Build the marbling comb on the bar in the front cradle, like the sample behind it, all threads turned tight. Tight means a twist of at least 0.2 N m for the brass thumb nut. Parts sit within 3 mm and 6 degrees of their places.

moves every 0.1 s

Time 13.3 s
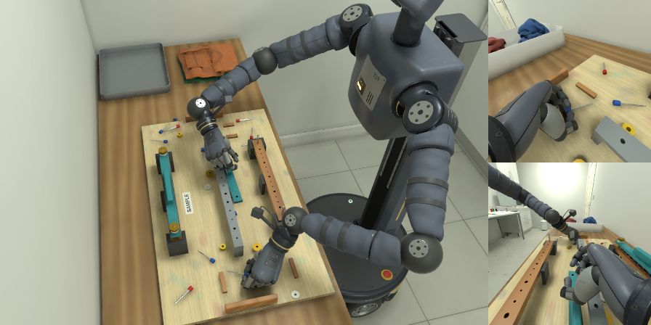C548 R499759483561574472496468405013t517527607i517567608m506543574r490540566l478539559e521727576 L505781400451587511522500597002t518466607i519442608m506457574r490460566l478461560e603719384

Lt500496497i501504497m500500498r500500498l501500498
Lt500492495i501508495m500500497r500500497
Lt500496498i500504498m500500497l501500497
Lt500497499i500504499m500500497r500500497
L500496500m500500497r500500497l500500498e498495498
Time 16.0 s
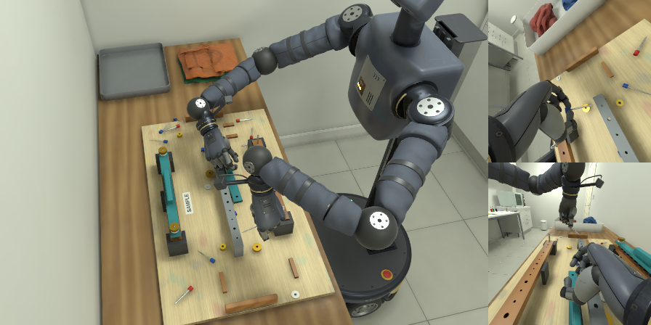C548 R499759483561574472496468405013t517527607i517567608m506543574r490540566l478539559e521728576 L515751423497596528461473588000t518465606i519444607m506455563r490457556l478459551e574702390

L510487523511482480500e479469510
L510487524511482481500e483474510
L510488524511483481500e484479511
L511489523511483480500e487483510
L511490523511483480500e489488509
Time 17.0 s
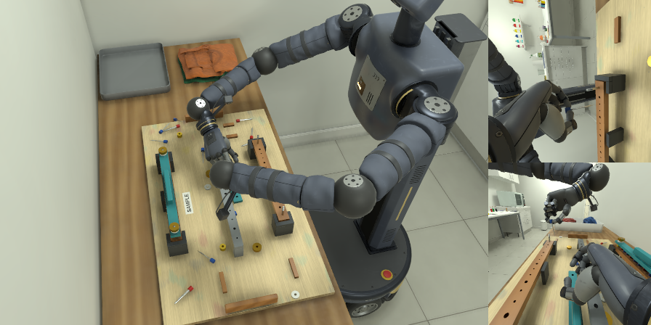C548 R499759483561574472496468405013t517527607i517567608m506543574r490540566l478539559e521728576 L526742448524569568407496537000t518465606i519444607m506455563r490457556l478459551e561687399

L508516516508488487500e499508502
L505519509505493493500t502491497i502509495
L503516504t501493497i501508496
L501510501t501496499i501505498m500500499
L500504500500500500500
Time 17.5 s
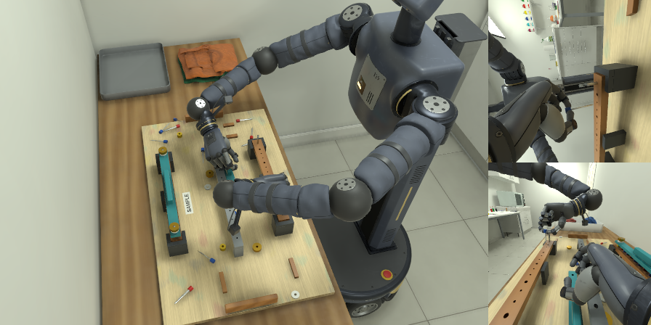C548 R499759482561574472496468405013t517527607i517567608m506543574r490540566l478539559e521727576 L530750455524557578403509523001t518465606i519444608m506455563r490457556l478459551e560692400

hold
Li501506497
hold
hold
L501500498500500502500
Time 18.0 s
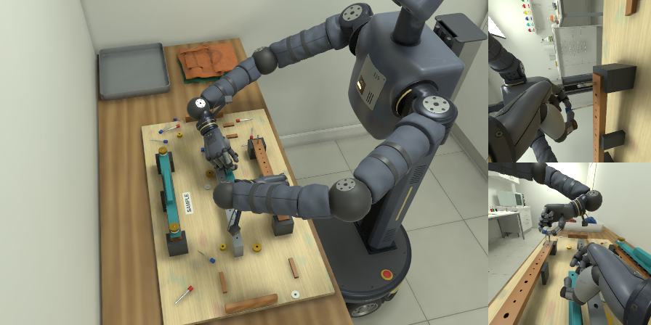C548 R499759482561574472496468405013t517527607i517567608m506543574r490540566l478539559e521727576 L530750455524557578403509523001t518465606i519444608m506455562r490457556l478459551e560692400

L502500497499500503500
L502501497
L501502499500500501500
L501503500
L500504500
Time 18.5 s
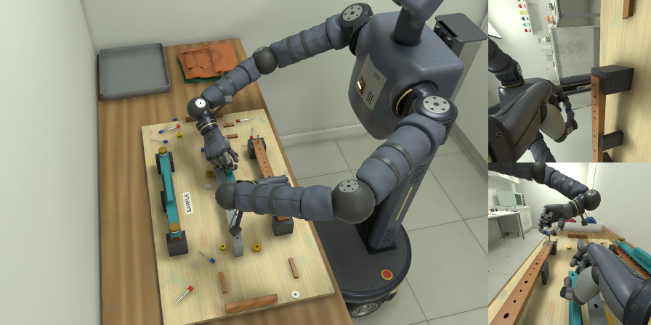C548 R499759482561574472496468405013t517527607i517567608m506543574r490540566l478539559e521727576 L530751454522558578403506523001t518465606i519444608m506455562r490457556l478459551e562692398

L500504500
hold
L500501500
hold
hold
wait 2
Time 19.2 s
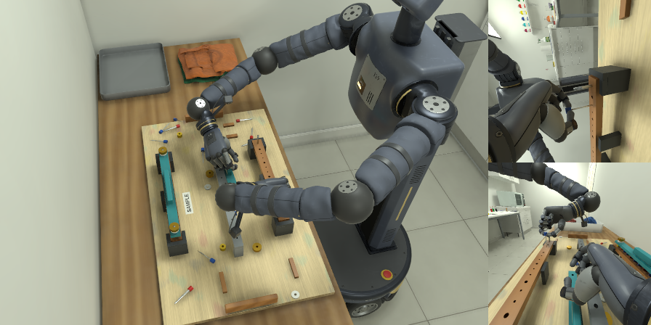C548 R499759483561574472496468405013t517527607i517567608m506543574r490540566l478539559e521727576 L530752454522558578403506523001t518465606i519444608m506455562r490457556l478459551e561692399

L500505500
L500511500
L501516500
L500517500
L500516500
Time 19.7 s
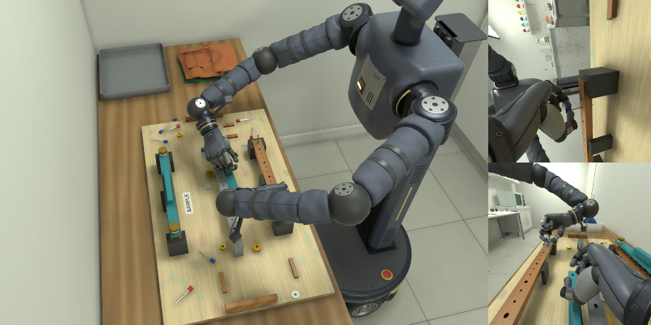C548 R499759483561574472496468405013t517527607i517567608m506543574r490540566l478539559e521727576 L530758454522558578403506523001t518465606i519444608m506455562r490457556l478459551e561696400

L500512500
L501509501
L500506500
L500503500
hold
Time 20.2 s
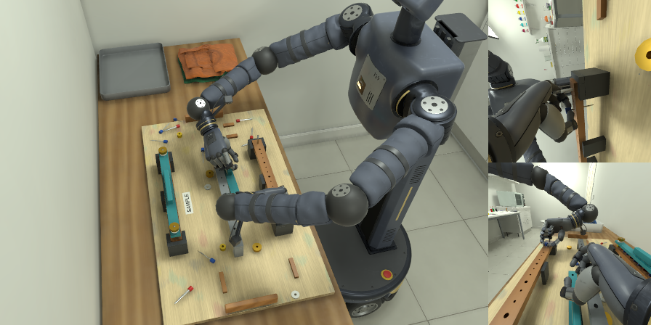C548 R499759483561574472496468405013t517527607i517567608m506543574r490540566l478539559e521727576 L530763454522558578403506523001t518465606i519444608m506455562r490457556l478459551e560698401

hold
hold
Lt500498499i500503498
Lt500501500i500501500
L500500500t500502500i500498500
Lt500503501i500497500
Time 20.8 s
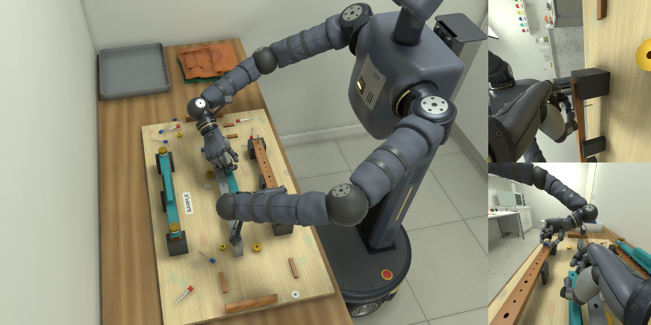C548 R499759483561574472496468405013t517527607i517567608m506543574r490540566l478539559e521727576 L530763454522558578403506523003t518467607i519442609m506455562r490457556l478459551e560698401

Lt500504500i500496499
Lt500504501i499494500m500501503r500501502l500501501
Lt499501500m500501506r500503503l501502505
Li499497500m500500507r500501505l500501504
Lt500499499m500500506r500501503l500501503
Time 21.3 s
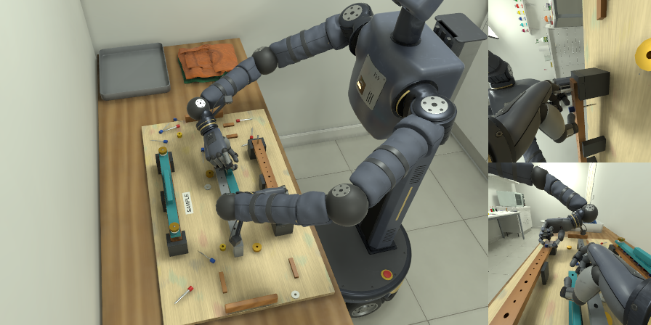C548 R499759483561574472496468405013t517527607i517567608m506543574r490540566l478539559e521727576 L530763454522558578403506523009t517470607i518436608m506456567r490459559l478460554e560698401

Lm500500506r500499505l500501505
Lm500501505r500501505
Lm500500502r500501505
Lm500500502
L500497500t500503500i500498500m500500501
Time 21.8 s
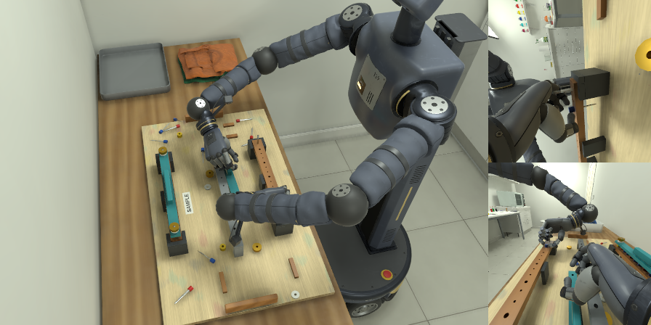C548 R499759483561574472496468405013t517527607i517567608m506543574r490540566l478539559e521727576 L530763454522558578403506523009t518470606i518436608m506456574r490460566l478461559e560698401

L500492500
L495483495497502502500
L486472487493505507500
L476470479488509511500e491468506
L468479472484512515500e485462515
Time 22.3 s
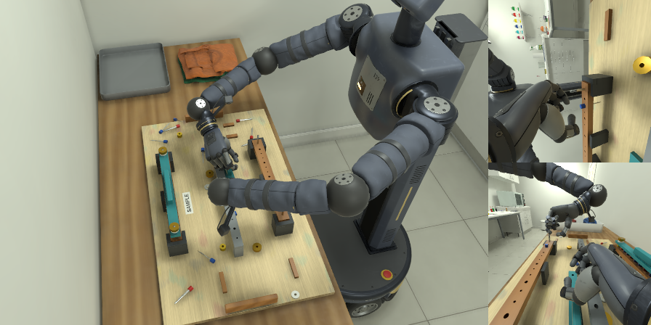C548 R499759482561574472496468405013t517527607i517567608m506543574r490540566l478539559e521727576 L523752446521570568405498531013t518473606i518434608m506456574r490460566l478461559e559689401

L463490468481513517500e485466519
L462497467481514518500
L463503466481514518500
L463507465480514518500
L463509466480514518500
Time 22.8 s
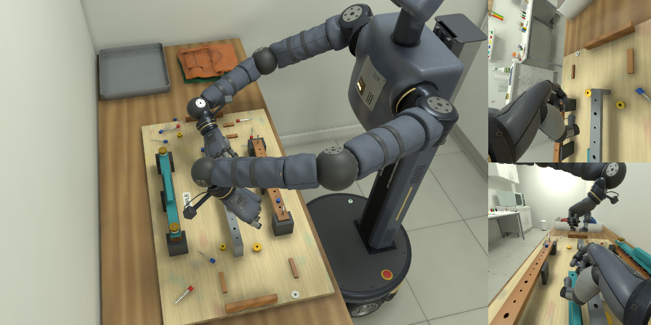C548 R499759482561574472496468405013t517527607i517567608m506543574r490540566l478539559e521728576 L502753427508594535419485557013t518473606i518434608m506456574r490460566l478461559e552678410

L463509467480514518500
L463510466480514519500
L464512466480515519500
L465514466480515519500e498509500
L465518466481514518500e500522496
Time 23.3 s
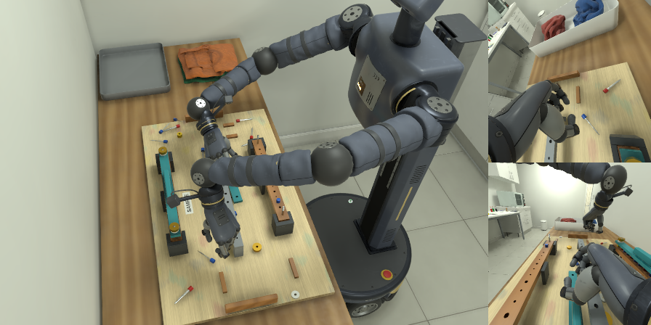C548 R499759483561574472496468405013t517527607i517567608m506543574r490540566l478539559e521728576 L482759407480598501443488581013t518473606i518434608m506456574r490460566l478461559e550678413

L465523466481513518500e500530496
Re501500500 L466529467481513518500e501535498
Re499497500 L472531473485512515500e501537499
L482529482490508511500e500532502
L490523489494504507500
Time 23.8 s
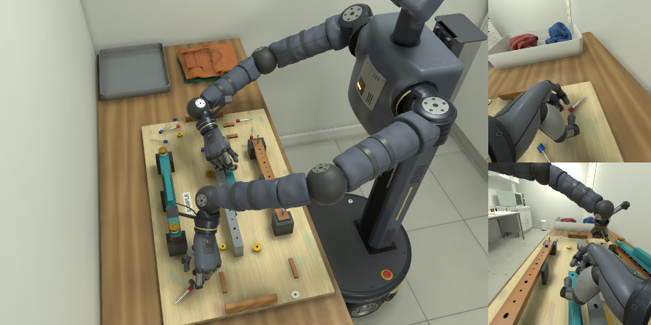C548 R498759482561574472496468405013t517527607i517567608m506543574r490540566l478539559e520727576 L467772392456588482461499592013t518473606i518434608m506456574r490460566l478461559e550695413

L496516496497502503500
L499509499
hold
L501501500500500501500
hold
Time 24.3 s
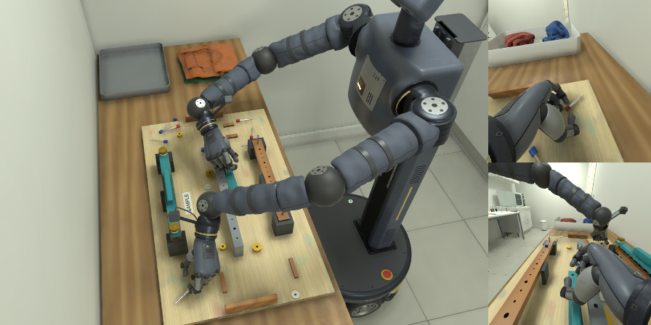C548 R498759483561574472496468405013t517527607i517567608m506543574r490540566l478539559e520727576 L466775392454587481462500593013t518473606i518434608m506456574r490460566l478461559e549698414

hold
hold
L501505496500499500500
L503510493500498500500
L504512493500498499500
L502510494
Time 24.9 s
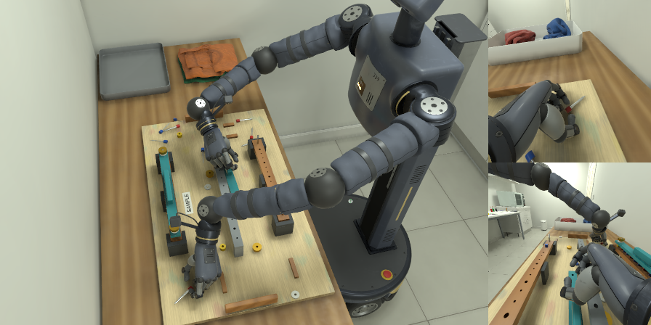C548 R499759482561574472496468405013t517527607i517567608m506543574r490540566l478539559e520727576 L467778389454587480460500592013t518473606i518434608m506456574r490460566l478461559e550701415

L501509497500499500500
L501507499
hold
hold
Lt499496500i500504500
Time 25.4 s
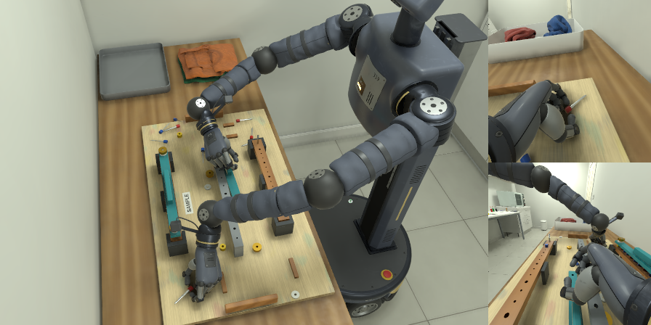C548 R499759483561574472496468405013t517527607i517567608m506543574r490540566l478539559e520727576 L467781388454587480460500591013t518473606i518434608m506456574r490460566l478461559e550703416

Lt499495500i500505500
L500502500t500495500
Li501505500
Li501505500
Lt500498500i501505500
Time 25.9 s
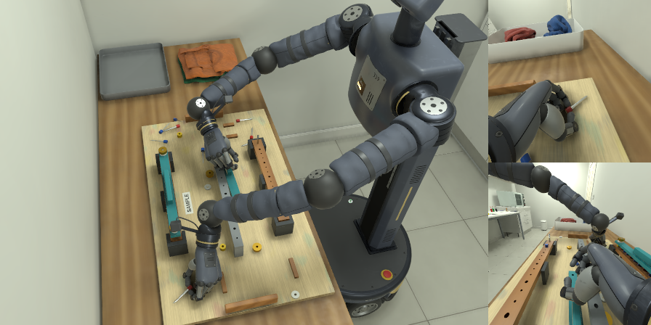C548 R499759483561574472496468405013t517527607i517567608m506543574r490540566l478539559e520727576 L467781389454587480460500591005t518468606i519441608m506456574r490460566l478461559e550703416

Lt499497500i500505500
Lt499496500i499500500
Lt500498499i500502499
Lt500495497i501506496m500500497r500500498l501499498
Lt501491495i502510494r500500497
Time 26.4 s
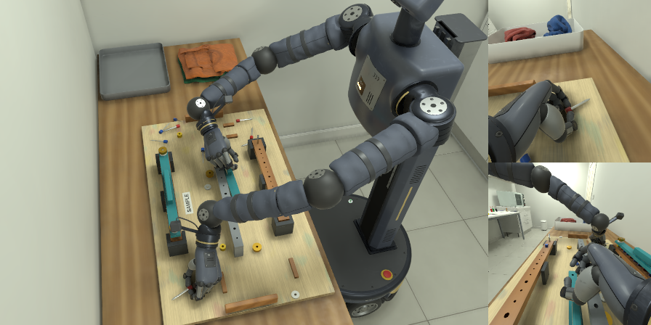C548 R499759483561574472496468405013t517527607i517567608m506543574r490540566l478539559e520727576 L467781388454587480460500591001t518466606i519443607m507456573r490460565l479461558e549703416

Li502510494m500500497l501499497
L501500500t501490496i502510495m500500497r500500497
L500496500m500500497r500500497l500500498
L500492500t501493497i501508496m500500497r500500497l500500498
L500487500t501496499i501505498m500500497r500500497l500500498
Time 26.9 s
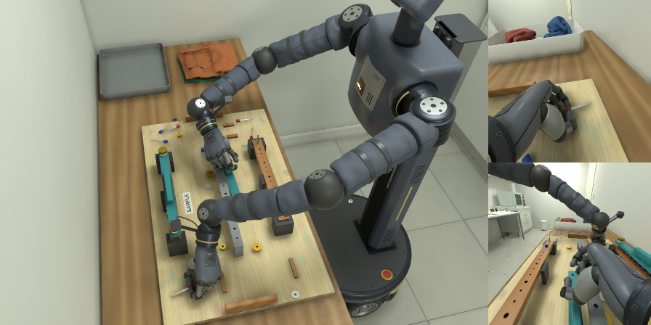C548 R498759482561574472496468405013t517527607i517567608m506543574r490540566l478539559e520727576 L467780389455587480460500592000t517465605i519444608m507456569r490460561l479460555e550702415

L500486500t501497499m500500497r500500497l500499498
L500490500m500500497l500499498
Lm500500497r500499498l500499498
Ll500499498
hold
Lm500499499r499499499
hold
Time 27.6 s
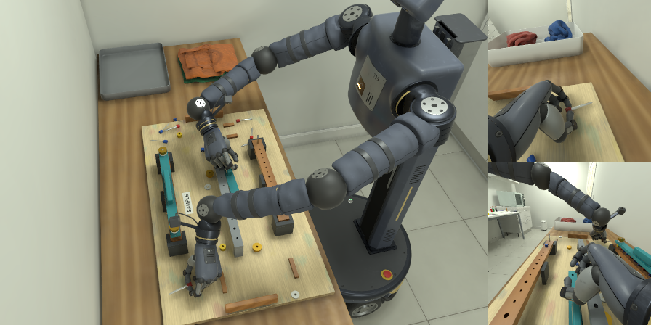C548 R498759483561574472496468405013t517527607i517567608m506543574r490540566l478539559e520727576 L467776388454587480460500591000t518465606i519444608m507456564r491459557l478458551e550700413

hold
L502495502t501497499r500499499
L505489505502499498500
L514480513508495493500e503481492
L524473523514492488500e504474490
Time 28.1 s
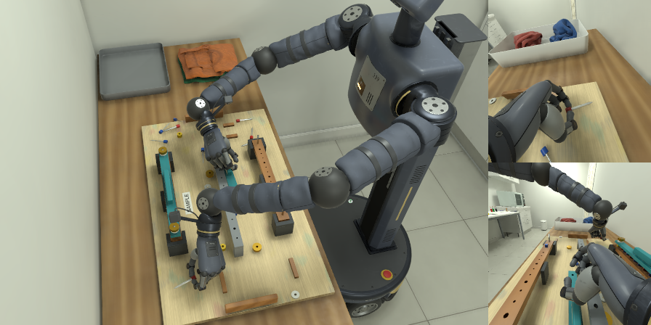C548 R498759482561574472496468405013t517527607i517567608m506543574r490540566l478539559e520727576 L472770393461591485455496589001t518465606i519444608m507455563r490458556l478458551e551695411

L530471529517491484500i501506496r500499500
L533474532519490482500t501495498i501507495
L534478533520489482500t501494498i501508495
L534481532520489482500t501493497i501509495
L535483532519489482500t501492496i502509494
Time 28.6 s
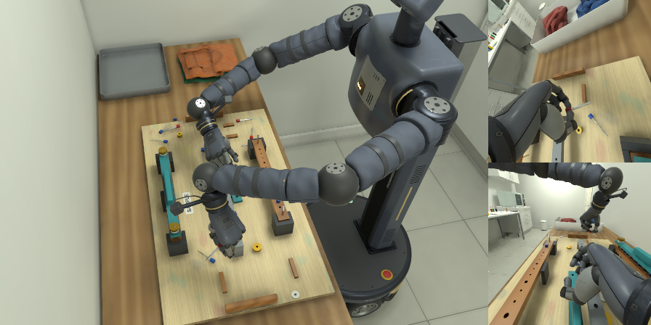C548 R499759483561574472496468405013t517527607i517567608m506543574r490540566l478539559e520727576 L490758411491599514436484575001t518465606i519444608m507455563r490457556l478458551e554687407

L535484532519489482500t501491496i502510494e502496496
Re499498499 L535484532520489482500i502510493e503491497
Re499499500 L535485532520489482500t502490496i502512493e503487497
L536486532520489482500e504486496
L536486532520489482500e505487495
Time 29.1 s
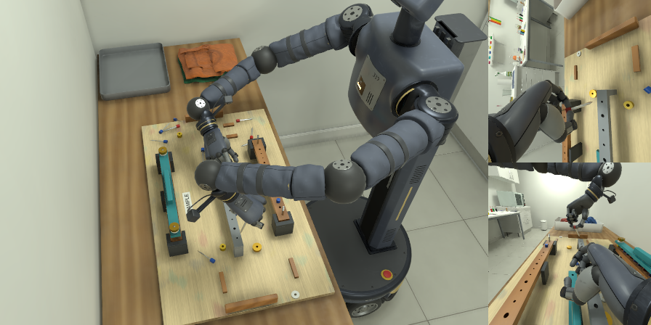C548 R499759483561574472496468405013t517527607i517567608m506543574r490540566l478539559e520727576 L508750428512589544419483556000t518465606i519445608m507455563r490457556l478458551e556682404

L536488532520488481500e506489495
L536491533520488481500e509500491
L535495532520489482500e512510487
L534501529519490484500
L525508522514492488500
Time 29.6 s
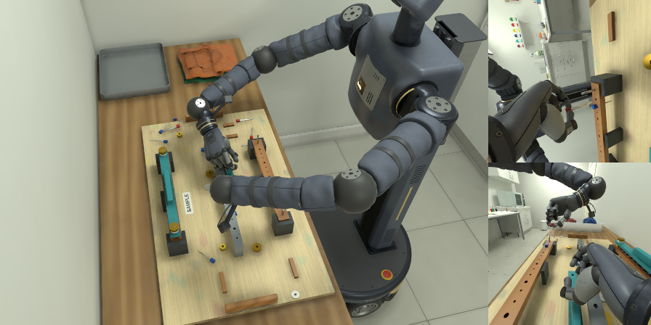C548 R498759483561574472496468405013t517527607i517567608m506543574r490540566l478539559e520727576 L527745446524562575406495534000t518465606i519445608m507455563r490457556l478458551e561683399

L516513514509495492500
L507512507t501492497i502510494
L502509503t501495499i502507496m500500499r500500499
Lt501496499i501506496
L501501500500500499500
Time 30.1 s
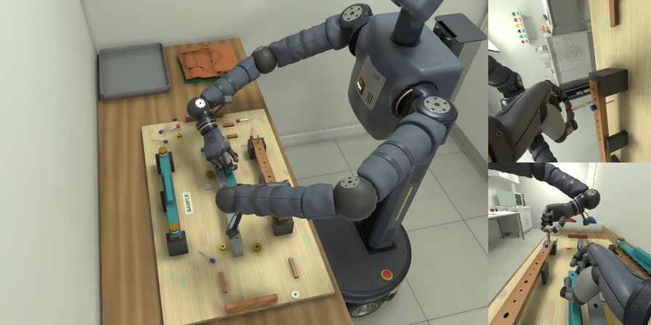C548 R499759483561574472496468405013t517527607i517567608m506543574r490540566l478539559e520727576 L531750450524554581405499530001t518466606i519445608m507455562r490457556l478458551e562688398

hold
hold
hold
L501501499500500502500
L503501497500500504500
L503502497
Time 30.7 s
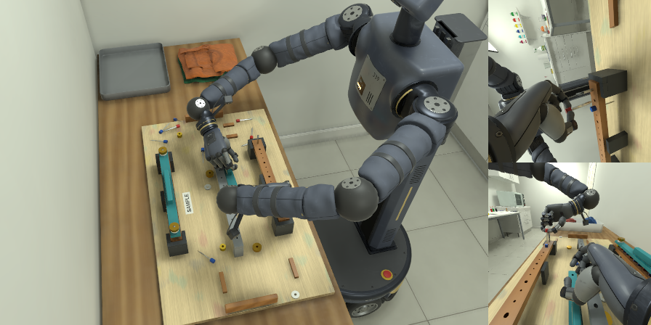C548 R498759483561574472496468405013t517527607i517567608m506543574r490540566l478539559e520727576 L531750449523554581405497530001t518466606i519444608m507455562r490457556l478458551e563688397

L501502498
L500503500
L500504501
L500504500
L500503500
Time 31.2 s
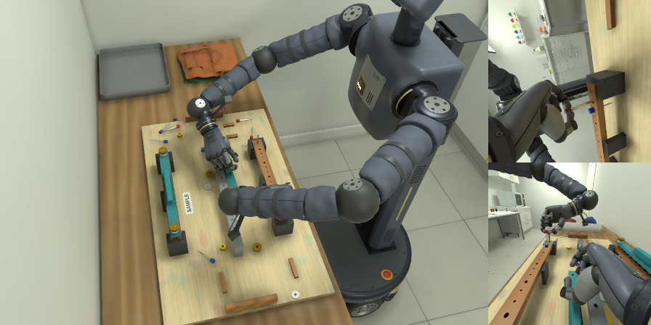C548 R499759483561574472496468405013t517527607i517567608m506543574r490540566l478539559e520727576 L532751449523554581405496530001t518466606i519444608m507455562r490457556l478458551e563688397

Lt501494498i502507495
Li502508495
Lt502492497i502509494
Lt502491497i502510494
Lt502490496i502511493
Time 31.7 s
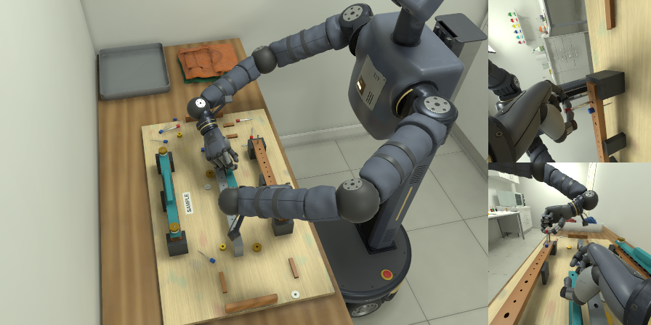C548 R499759483561574472496468405013t517527607i517567608m506543574r490540566l478539559e520727576 L532752449523555581405496530001t518466606i520444608m507455562r490457556l478458551e563689397

Li500512492
Lt502494498i498509494
Lt502497499i501506496
hold
L500497500
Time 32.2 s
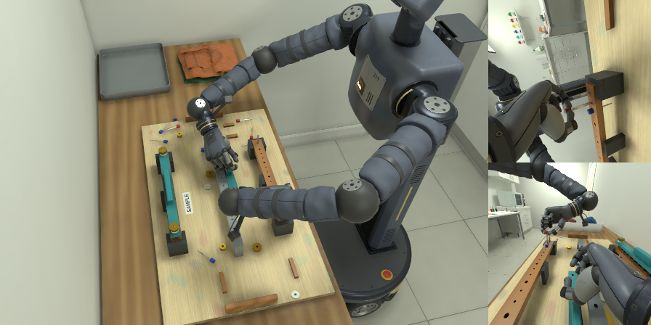C548 R499759483561574472496468405013t517527607i517567608m506543574r490540566l478539559e520727576 L532752449523555581405496530001t518466606i519445608m507455562r490457556l478458551e563689397

L500495500
L500493500
L500493500
hold
L501501500
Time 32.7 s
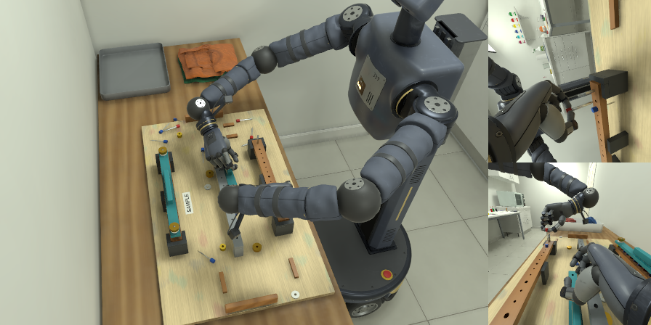C548 R499759483561574472496468405013t517527607i517567608m506543574r490540566l478539559e520727576 L532749449523555581405496530001t519466606i519445608m507455562r490457556l478458551e564687396

hold
L500502500
hold
hold
hold
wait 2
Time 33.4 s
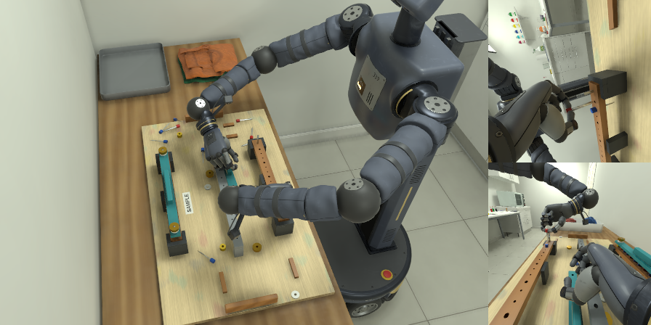C548 R499759483561574472496468405013t517527607i517567608m506543574r490540566l478539559e520727576 L532750449523554581405496530001t519466606i519445608m507455562r490457556l478458551e564688397

L500501500501500500500
L500502500502500500500
L500502500
L500502500
L500503500
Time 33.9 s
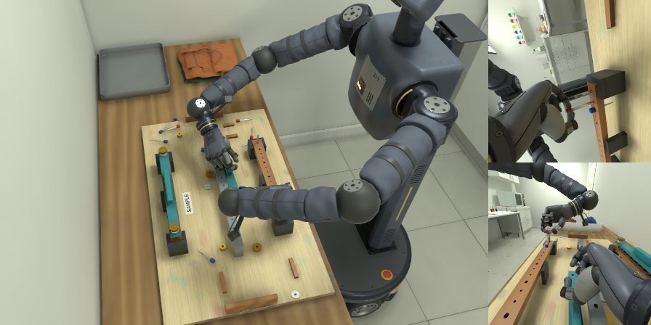C548 R499759482561574472496468405013t517527607i517567608m506543574r490540566l478539559e520727576 L532751449523553582405496530001t519466606i519445608m507455562r490457556l478458551e564689397

L500503500
hold
hold
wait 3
L500505500
L500511500
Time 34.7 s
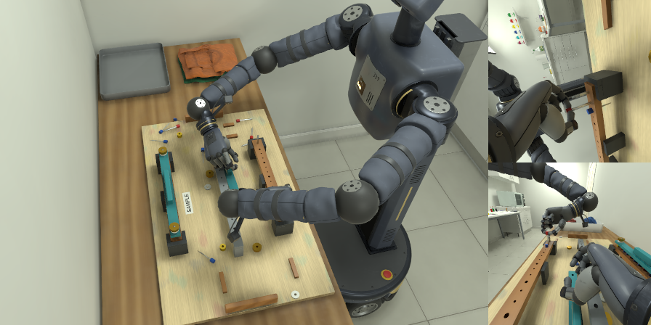C548 R499759483561574472496468405013t517527607i517567608m506543574r490540566l478539559e520727576 L532752449523553582405496530001t519466606i519445608m507455562r490457556l478458551e563690397

L500517500
L500519500
L500517500
L501513501t499496499
L500509501
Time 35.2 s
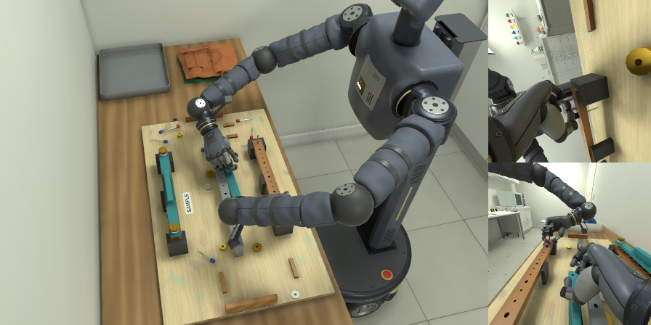C548 R499759483561574472496468405013t517527607i517567608m506543574r490540566l478539559e520727576 L532761449523553582405496530001t518466607i519445608m507455562r490457556l478458551e562695399

L500507500t500494498i502507496
Lt501493497i502508495
L500502500t501492497
Lt501491496i501510494
hold
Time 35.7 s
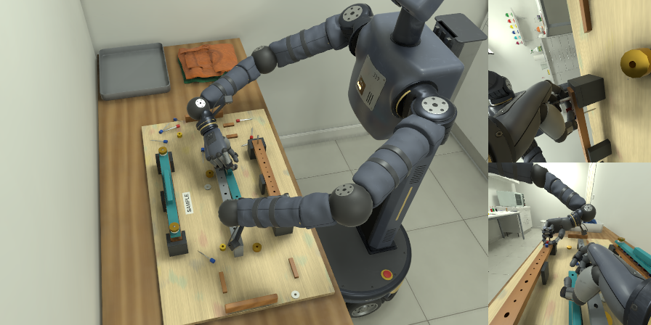C548 R499759483561574472496468405013t517527607i517567608m506543574r490540566l478539559e520727576 L532763449523553581405496530001t518466606i520445608m507455562r490457556l478458551e562696399

Lt501492497i501509495
Lt500497499i500503498
Lt500501500i500499500
Lt500503500i500498500
Lt500504501i500496500
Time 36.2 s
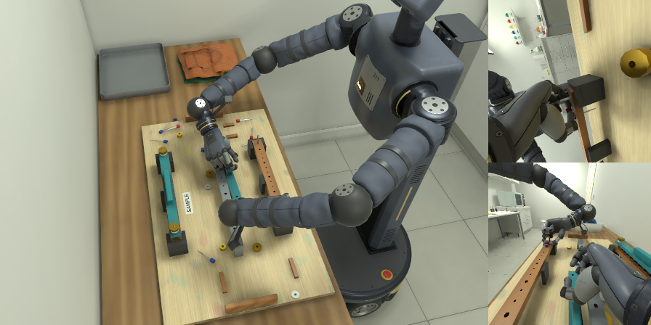C548 R499759483561574472496468405013t517527607i517567608m506543574r490540566l478539559e520727576 L532763449523553581405496530003t519467606i520443608m507455562r490457556l478458551e561696399

Lt500505501i500496500
Lt499503500i499494500m500501505r500502504l500501504
Lt499500499r500501504l500501503
Li499497500m500501511r500502507l501502506
Li499499500m500500507l500501503
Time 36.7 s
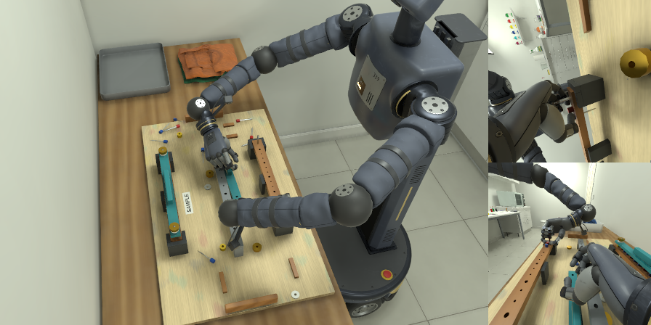C548 R499759482561574472496468405013t517527607i517567608m506543574r490540566l478539559e520727576 L532763449523553582405496530009t518470606i519437608m507457568r490459560l478460555e562696399

Lm500500506r500500504l500500503
Lr500500502l500500502
Lr500500502
Rt500501500 L500499500r500500502
R500498504501499501500t500503499i500497499r500500499 L500495500r500500502l501500501
R500496512501498502500t500502500i500498500r501500500 L500487500e500491498
